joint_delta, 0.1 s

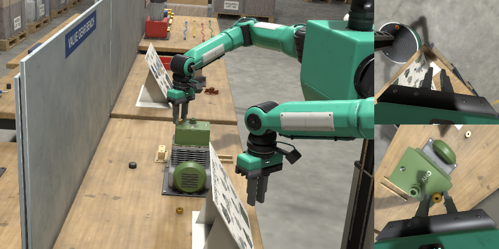R joints 73 78 -89 114 -100 77 -91, 472 -441 255, 0 0 -100, 79 61 0, 34. L joints 109 67 -122 125 -92 74 -11, 452 323 320, -1 0 -100, 92 39 -1, 19. Torso joints 782. Base. Camera 924 1454 933, -23 -91 -34, -97 23 6

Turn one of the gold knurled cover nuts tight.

R494499506499500502214500 B500500500
